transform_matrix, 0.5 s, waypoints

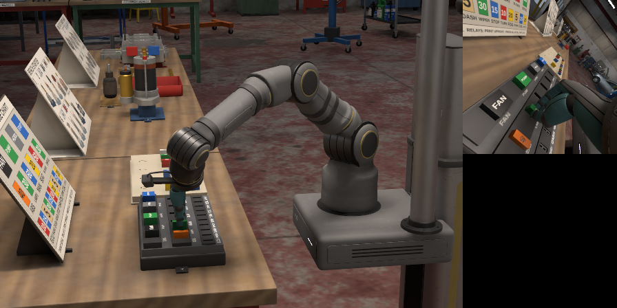R 471 202 50, 2 -3 -100, 0 -100 3, 3, tips 12 31 103, 14 47 105, 4 47 104. Base. Camera 534 1672 628, -11 -95 -29, -99 12 -1
matrix: 1.000 -0.001 0.024 0.471 -0.001 -1.000 -0.030 0.202 0.024 0.030 -0.999 0.050; gripper: 0.003; thumb: 0.012 0.031 0.103; index: 0.014 0.047 0.105; middle: 0.004 0.047 0.104
base: 0.000 0.000 0.000

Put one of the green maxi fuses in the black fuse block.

matrix: 1.000 -0.003 0.019 0.470 -0.003 -1.000 -0.030 0.202 0.019 0.030 -0.999 0.049; gripper: 0.000; thumb: 0.015 0.059 0.090; index: 0.017 0.030 0.097; middle: 0.004 0.034 0.098
